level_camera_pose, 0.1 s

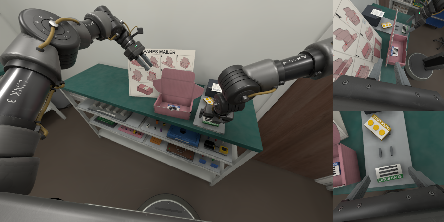R 231 428 365, 14 90 42, 95 0 -30, 106. L -94 257 583, 65 74 -18, -28 2 -96, 35. Base. Head 6 46. Camera 485, 0 71 70, 100 0 0
R558607341514590542595500470106 L476564396565574482472502404035 B500500500 E500500

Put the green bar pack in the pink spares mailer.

R558611342513589543596500470106
